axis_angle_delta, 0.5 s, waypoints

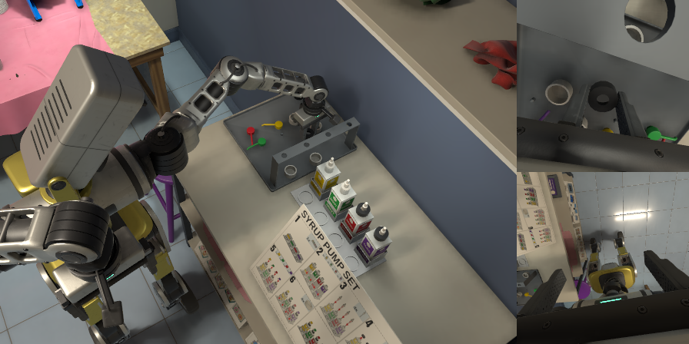R 340 -25 586, 0 0 -100, 0 -100 0, 110. L 37 734 67, 3 -1 -100, -4 -100 1, 37. Base. Camera 642 -20 1302, -40 36 -84, 62 78 4

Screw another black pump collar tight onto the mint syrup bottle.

right position: 0.0 0.0 0.0; rotation: 0.81 -0.58 -0.04 0.1
left position: 3.2 -2.0 10.3; rotation: -0.04 -0.01 1.00 38.0; gripper: 2.7
base: 0.0 0.0 0.0
